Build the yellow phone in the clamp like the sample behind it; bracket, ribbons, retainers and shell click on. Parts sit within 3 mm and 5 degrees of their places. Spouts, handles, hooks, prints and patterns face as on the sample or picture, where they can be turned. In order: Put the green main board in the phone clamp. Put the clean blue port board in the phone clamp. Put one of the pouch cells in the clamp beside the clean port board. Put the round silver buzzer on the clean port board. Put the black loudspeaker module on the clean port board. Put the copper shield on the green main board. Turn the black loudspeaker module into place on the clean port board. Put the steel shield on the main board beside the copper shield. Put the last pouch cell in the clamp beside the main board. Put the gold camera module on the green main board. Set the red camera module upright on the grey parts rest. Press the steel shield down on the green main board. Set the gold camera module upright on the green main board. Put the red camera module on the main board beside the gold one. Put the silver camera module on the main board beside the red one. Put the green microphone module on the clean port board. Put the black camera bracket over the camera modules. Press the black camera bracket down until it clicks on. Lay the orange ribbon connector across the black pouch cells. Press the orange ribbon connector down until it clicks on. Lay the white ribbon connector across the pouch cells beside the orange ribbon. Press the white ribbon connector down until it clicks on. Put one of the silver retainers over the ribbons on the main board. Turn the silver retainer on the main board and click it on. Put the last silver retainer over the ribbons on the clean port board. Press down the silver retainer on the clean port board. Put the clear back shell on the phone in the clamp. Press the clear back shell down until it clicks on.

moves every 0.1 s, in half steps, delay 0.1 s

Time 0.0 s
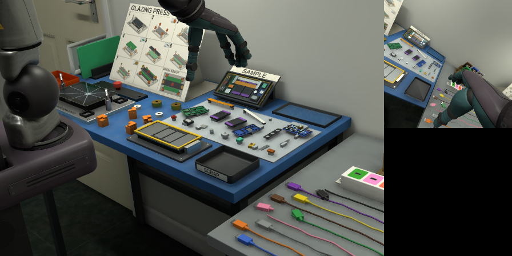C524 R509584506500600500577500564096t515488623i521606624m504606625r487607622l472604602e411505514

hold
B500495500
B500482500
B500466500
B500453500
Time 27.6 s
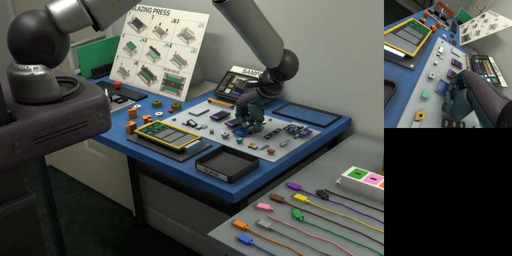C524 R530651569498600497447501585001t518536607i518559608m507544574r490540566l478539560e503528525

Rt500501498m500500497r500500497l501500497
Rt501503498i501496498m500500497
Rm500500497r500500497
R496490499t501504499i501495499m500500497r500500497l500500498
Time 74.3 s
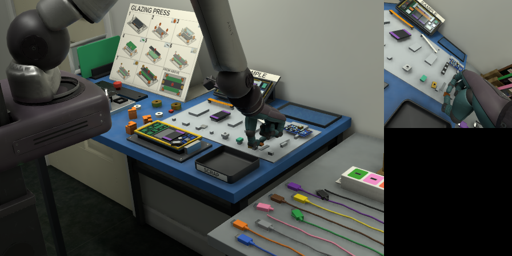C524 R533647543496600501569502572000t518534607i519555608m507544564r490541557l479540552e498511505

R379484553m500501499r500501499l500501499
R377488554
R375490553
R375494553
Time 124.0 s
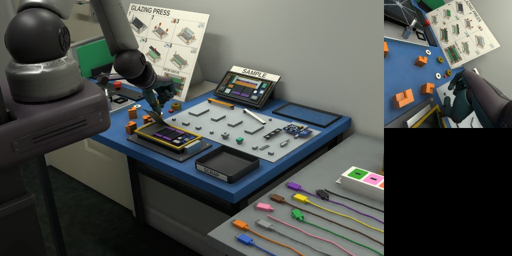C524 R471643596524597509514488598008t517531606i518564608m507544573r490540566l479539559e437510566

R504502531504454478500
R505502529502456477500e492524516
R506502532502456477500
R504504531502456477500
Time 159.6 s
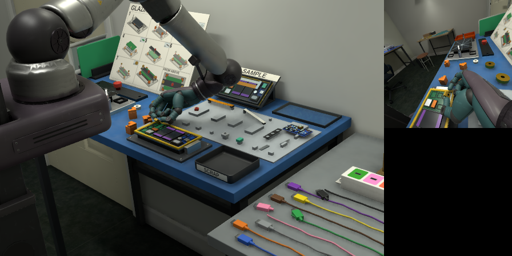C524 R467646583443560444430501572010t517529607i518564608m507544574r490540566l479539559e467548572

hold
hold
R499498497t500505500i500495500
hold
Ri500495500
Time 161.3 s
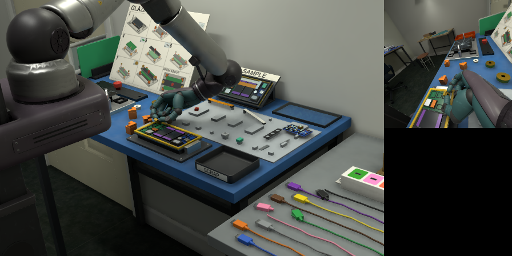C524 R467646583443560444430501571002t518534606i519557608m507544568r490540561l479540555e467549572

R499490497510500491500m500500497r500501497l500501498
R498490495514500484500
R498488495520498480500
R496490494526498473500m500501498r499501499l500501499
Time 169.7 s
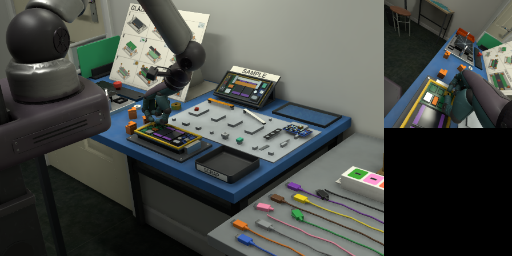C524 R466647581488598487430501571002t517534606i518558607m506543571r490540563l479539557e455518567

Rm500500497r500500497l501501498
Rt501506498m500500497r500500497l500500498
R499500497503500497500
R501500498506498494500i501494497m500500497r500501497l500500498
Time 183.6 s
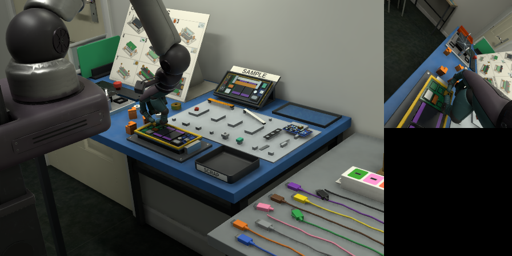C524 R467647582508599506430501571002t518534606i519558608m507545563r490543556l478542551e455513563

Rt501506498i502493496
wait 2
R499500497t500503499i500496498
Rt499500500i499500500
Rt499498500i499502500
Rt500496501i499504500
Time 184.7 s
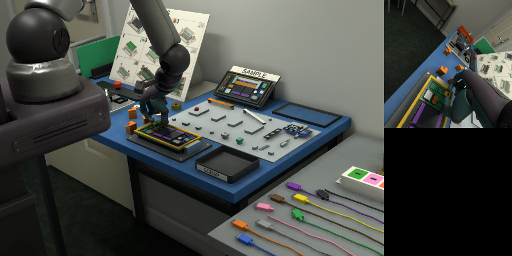C524 R467647582509599507430501571008t518531607i518562609m507544564r490542557l478541552e455513563

Rm500499507r500499506l500499504
Ri500499499m500500505r500500504l500499503
Rr500500504
Rl500500502
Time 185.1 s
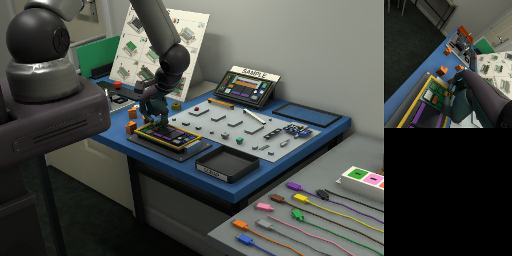C524 R467647582508599507430501571006t518531607i518563608m507543573r490540563l478539556e455513563

Rm500501501r500500502
hold
R501498498r500500501l501500502
R504494501500504500500
R507488505500508500500
R515486512501516503500
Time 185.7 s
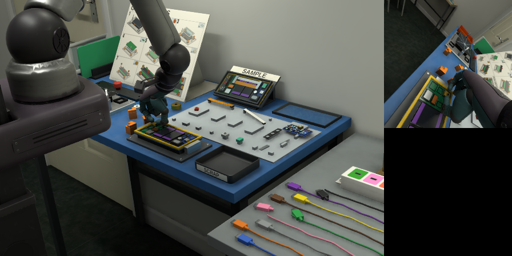C524 R468647583509599506430501572007t518532607i518562608m507544574r490540566l479539559e455513563

R520486520501522503500
R530488530501530504500
R535488538498538506500
R540490542498542506500
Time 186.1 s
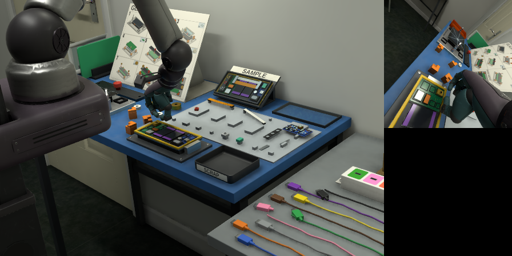C524 R471645586508600506440500580007t518532607i518562608m507544574r490540566l479539560e455511562

R543492545498544506500
R543496545498546506500
R543498545500546506500
R544500543500546506500
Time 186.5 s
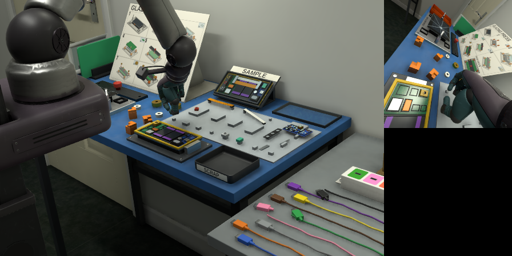C524 R478644594505600502461500592007t518532607i518562608m507544574r490540566l479539560e456511562

R546500544500546506500
R545502546498546506500e499512510
R545504546498546506500e498514512
R543506545498546506500e498518512
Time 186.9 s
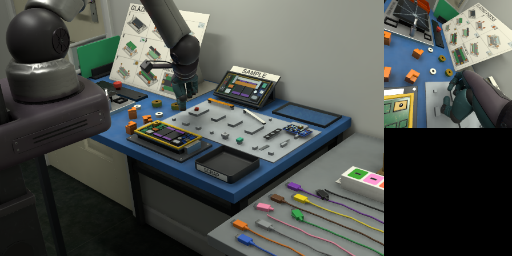C524 R485644601501600500486500599007t518532607i518562608m507544574r490540566l479539560e457513562

R543508545500546506500e502520511
R539512539500542506500
R535514534501534504500
R525518524499526504500
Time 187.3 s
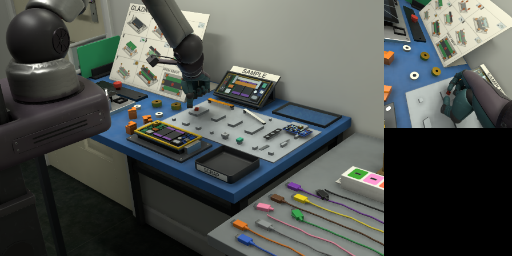C524 R492646609498600500511501599007t518532607i518562608m507544574r490540566l479539560e457516564

R517518517499518502500
R509514510
hold
hold
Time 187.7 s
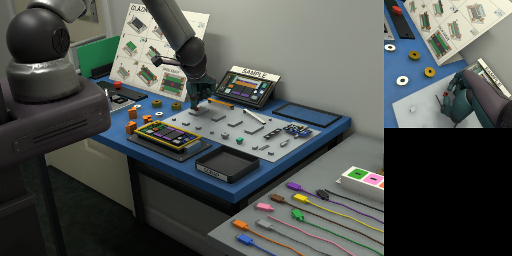C524 R495649612496600499521501598007t518532607i518562608m507544574r490540566l479539560e458519565

hold
hold
R499506497
R499512497500498500500
R499514497
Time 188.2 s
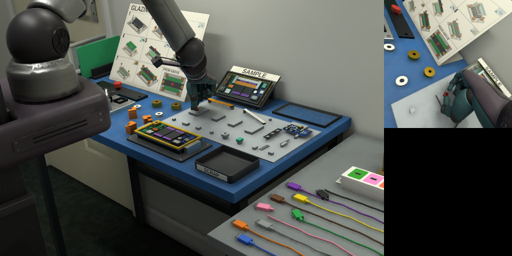C524 R495650612496600499521501598007t518532607i518562608m507544574r490540566l479539560e458519566

hold
hold
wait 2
R501498498t499505500i500495500
hold
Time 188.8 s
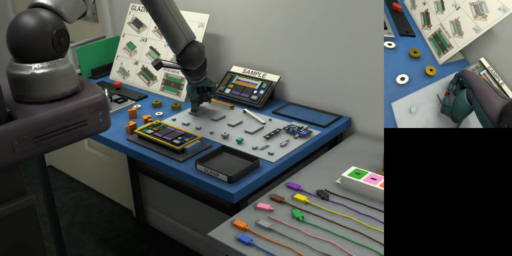C524 R495651612496600499520501598007t518532607i518562608m507544574r490540566l479539560e459521566

Ri500495500
Ri500495500
Rt500499499i500498499
Rt501501497i501497497m500500498r500500498l500500498
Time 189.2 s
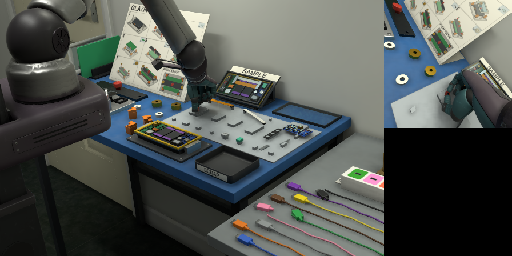C524 R495651612496600499520501598001t517535607i518558608m507544574r490540566l479539560e459521566

Rt501502497m500500497r500500497
Rt501505498i501496498m500500497l500500497
R499494497m500500497r500500497
R498486495500498500500t500506498i500494498m500500497r500500497l501500498
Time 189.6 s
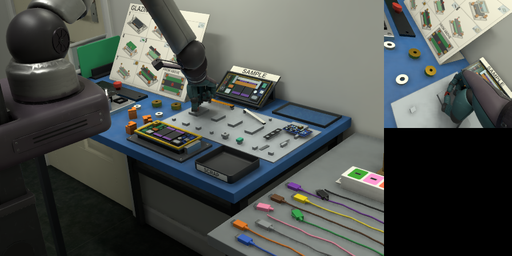C524 R495651612496600499520501598001t518534606i519557607m507544571r490540563l479539557e459521566

R493476489500494500500i501494497m500500497r500500497l501501498
R485466482500486500500t501507497m500500497r500500497l501501498
R475462470500476500500
R463464459500468500500i501494497m500500497r500501497l500500498
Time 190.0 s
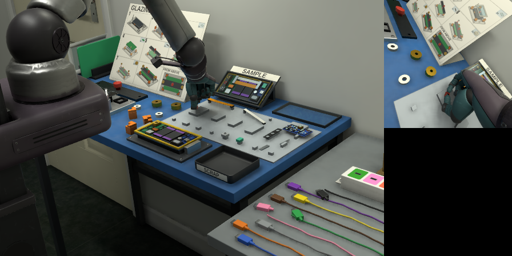C524 R494649611497600499517502598001t517534607i519557608m507544568r491540560l479540555e459518565

R456470450500460500500
R451476447500456500500m500500497l500500498
R450480444499452502500e496478488
R448484443499452502500m500501498r499501499l500501499e495482490
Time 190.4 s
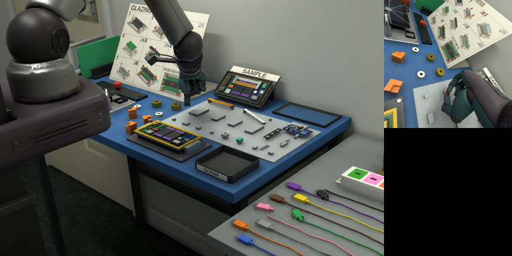C524 R488644604497600498497502600001t518534607i519557608m507544565r491541558l479540553e458512561

R447488441499452502500e494486492
R447492441499452502500
R447496441500452500500r500501499l500501499
R447498441500452500500
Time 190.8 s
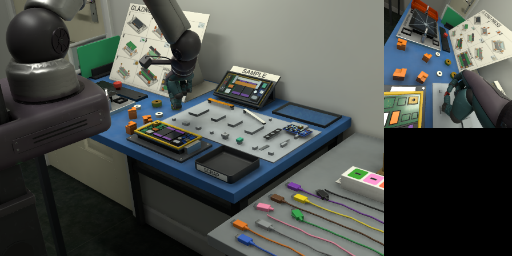C524 R479641595497600497471502596002t518534607i519557608m507545563r490542557l478541552e457510560

R447502441500452500500
R448504443499452502500
R451510447499454502500
R456512450499460502500
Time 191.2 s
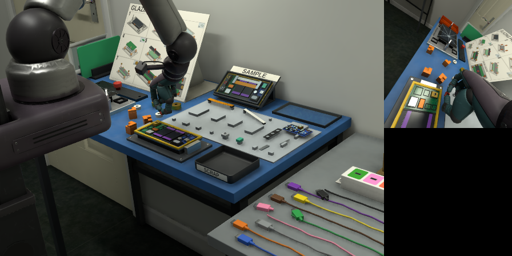C524 R471642586498600497447502585002t518534607i519557608m507545563r490542556l478542551e457508559

R463516459499468502500
R473520469500478500500
R483518481500486500500
R491512488
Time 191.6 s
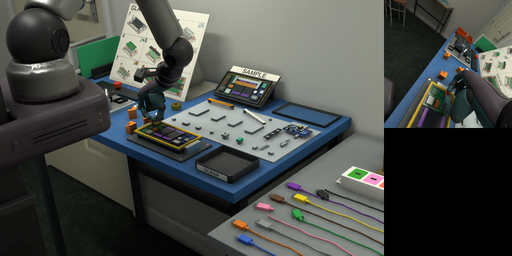C524 R464644579499600496431502572002t518534607i519557608m507545563r490542556l478542551e457510560

hold
hold
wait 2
R500500500500498500500
R502504501500496500500
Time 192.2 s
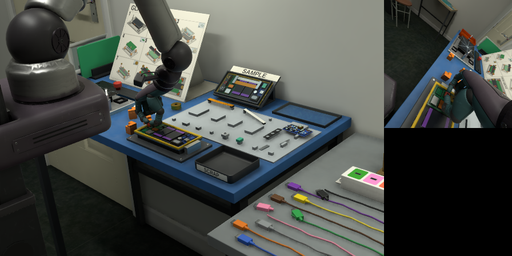C524 R463646578499600496429502570002t518534607i519557608m507545563r490542556l478542551e458511561

hold
R501506498
R501504498
R499504497
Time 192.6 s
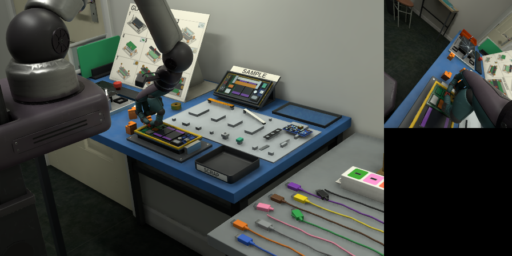C524 R464647579499600496427502569002t518534607i519557608m507545563r490542556l478542551e458512561

R501504498
R501504498
R503504499
R499500497
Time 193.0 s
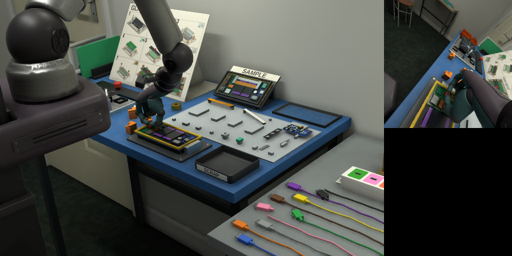C524 R463647579499600496427502569002t518534607i519557608m507545563r490542556l478542551e458513562

R499500497
hold
hold
hold
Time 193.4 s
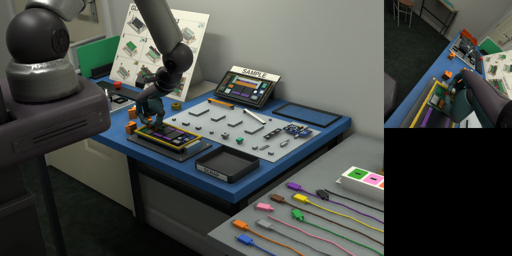C524 R463647579499600496427502569002t518534607i519557608m507545563r490542556l478542551e458513562

hold
R497504497
R496504494
R493504495
R492502499
R495502502
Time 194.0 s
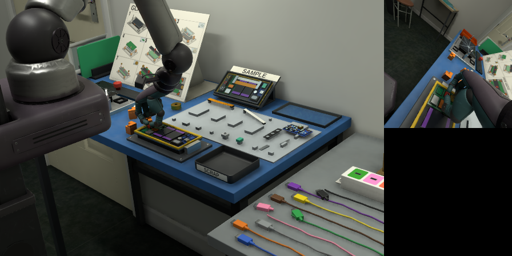C524 R463647578499600496428502569002t518534606i519557607m507545563r490542556l478542551e458512562

hold
R500502500
R501502498
R499502496
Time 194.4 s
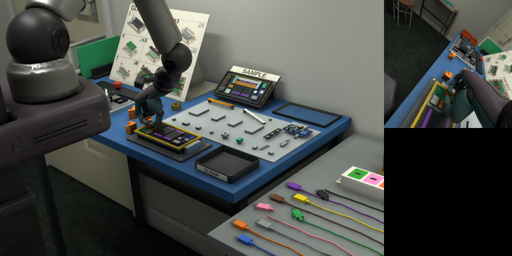C524 R463647579499600496427502569002t518534606i519556607m507545563r490542556l478542551e458512562

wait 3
R501500496
hold
R504498495
R505500493
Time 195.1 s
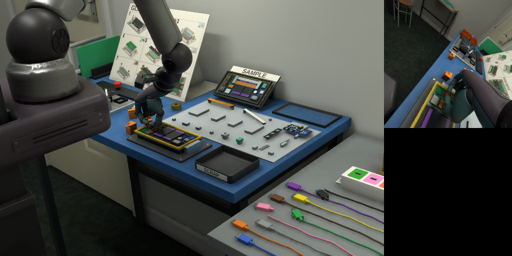C524 R463647579499600496427502569002t518534607i519557607m507545563r490542556l478542551e458512562

hold
R501500496
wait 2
R499498497
R499496497
hold
R501498498
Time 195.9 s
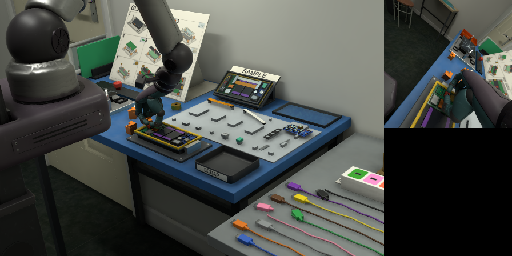C524 R463647578499600496427502569002t518534607i519557608m507545563r490542556l478542551e458512562

hold
hold
R499500497
hold
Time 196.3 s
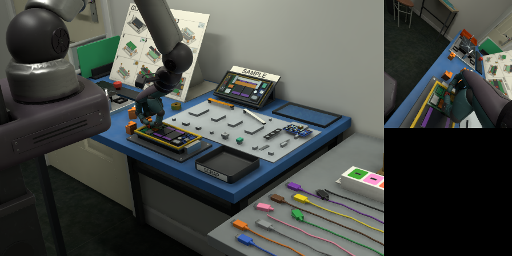C524 R463647578499600496427502569002t518534607i519557608m507545563r490542556l478542551e458512561

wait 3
Rt500504498i500497499
Rt500501500i500499500
Rt500498500i500502500
Rt500495501i500504500
Rt500496501
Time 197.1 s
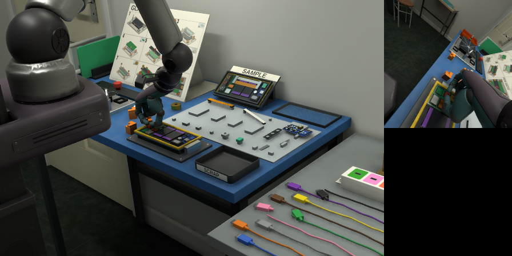C524 R463647578499600496427502569002t518534607i518557608m507545563r490542556l478542551e458512562

Rt500499500i499504500m500499505r500498503l500500502
Rl500500503
Rt500501499m500499505r500498503
Rt500500499m500500504r500500502
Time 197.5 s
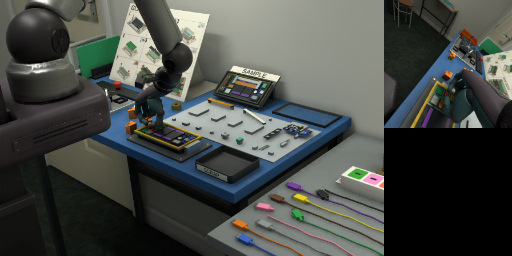C524 R463647578499600496427502569007t518532607i518562608m507544566r490541558l478542553e458512562

R501498498m500500504r500500502l501498503
Rm499500504r500501504l500498502
Rm499500504r500500504l500499502
Rm500500502r500500504l500500502
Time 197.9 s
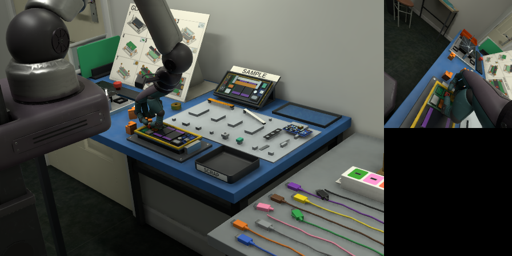C524 R463647578499600496427502569006t518532606i518562608m507544571r490540561l478540556e458512562

Rm500500502
Rt500505500i501495500r500500502l501499503
hold
R499500497i501495500
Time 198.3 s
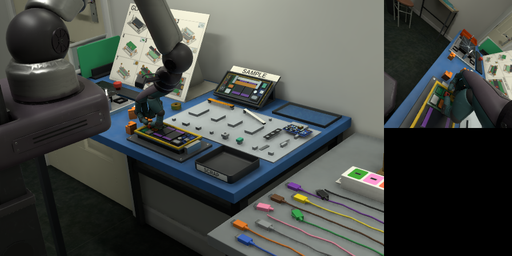C524 R463647578499600496427502569005t518532606i518562608m506543574r490540565l478540558e458512561

Rt500497500i500495500
Rt500497499i500499499
Rt500501498i500497498m500500499r500500499l500500499
Rt501504498i501497497m500500497r500500497l500500497
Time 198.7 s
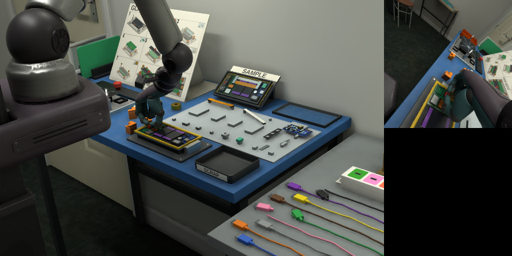C524 R463647578499600496427502569002t518533606i519556608m506543574r490540566l479539559e458512562

Rt501505498i501496498
Rt500506498i501494498m500500497r500500497
Ri501494497m500500497r500500497l501501498
Rm500500497l501501498
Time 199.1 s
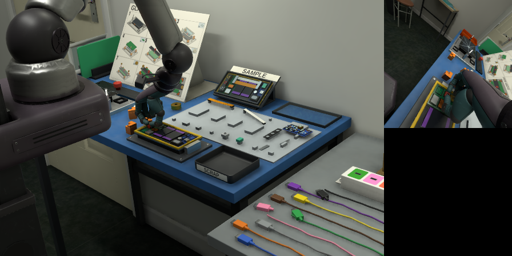C524 R463647578499600496428502569001t518534606i519557608m506544571r490540563l479539556e458512562

Ri501494497m500500497r500500497l501501498
Rm500500497r500500497l500500498
hold
R501498498m500500497r500501497l500500498
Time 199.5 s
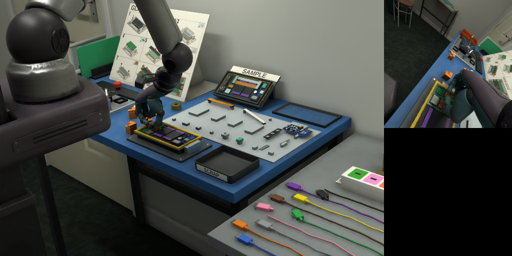C524 R463647578499600496428502569001t518534606i519557608m506544567r490540559l479540554e458512562

R501496498
hold
Rm500501498r499501499l500501499
R499496496
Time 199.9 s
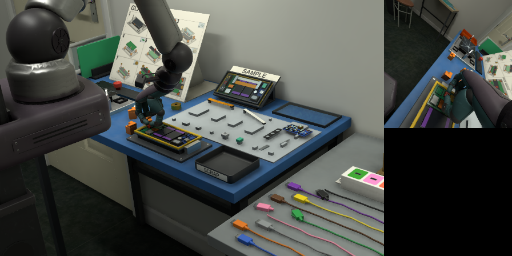C524 R463647578499600496427502569001t518534606i519556608m506544565r491541557l479540552e458512561

hold
Rr500502499
hold
hold
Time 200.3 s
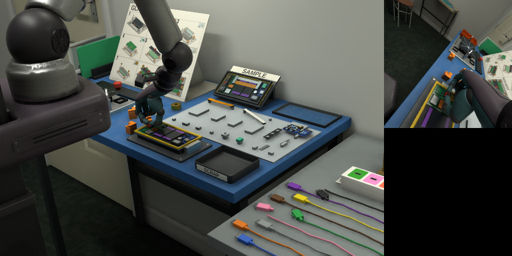C524 R463647578499600496428502569002t518534607i519556608m506545563r490543556l478541551e458512561

R501502498
R501504498
hold
hold
hold
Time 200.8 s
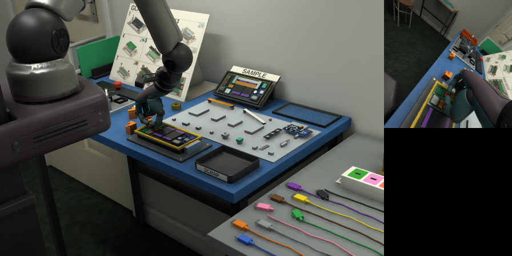C524 R463647578499600496427502569002t518534606i519557608m506545563r490543556l478541551e458512561

Rt501505498i501495498
Rt500502499i500498499
Rt500499500i500501500
Rt500496501i500503500
Rt500495501i500504500
Rt500498500i499504500m500500501
Ri499503500m500499503r500499502l500499502
hold
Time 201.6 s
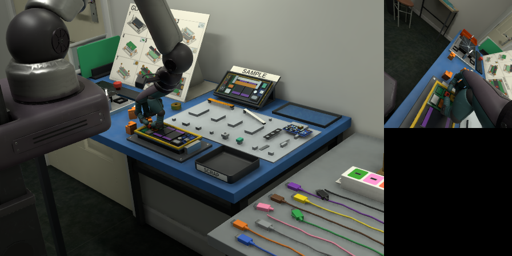C524 R463647578499600496428502569007t518530607i518560608m506545563r490543556l478541551e458512562

Rt500501500m500499505r500500503
Rm500500506r500499504l500500502
Rm500500506l501498503
Rm500500502l501499505
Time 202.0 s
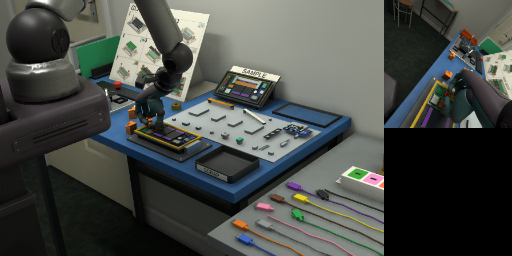C524 R463647578499600496427502569006t518531607i518562608m506543569r490542559l478540553e458512562

Rm500500502r500498504
Rm500500502
Rr500499503l500500502
R499496497m500500502r500500502
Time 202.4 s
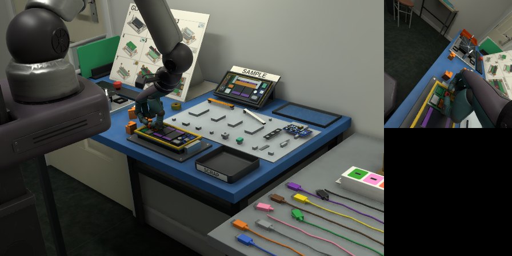C524 R463647578499600496427502569006t518532607i518562608m506543572r490540564l479539558e458512562

R499488497
R493484502503500503500
R483488511510502508500
R480494514511502510500
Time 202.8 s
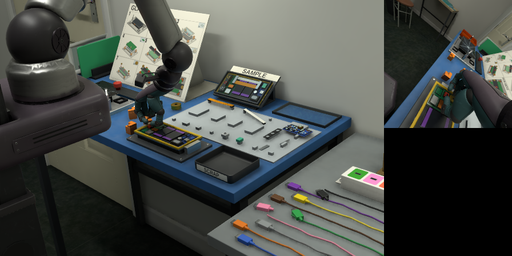C524 R463646578499600496427502569006t518532607i518562608m506543574r490540566l479539559e458511561

R485498512510502508500
hold
hold
hold
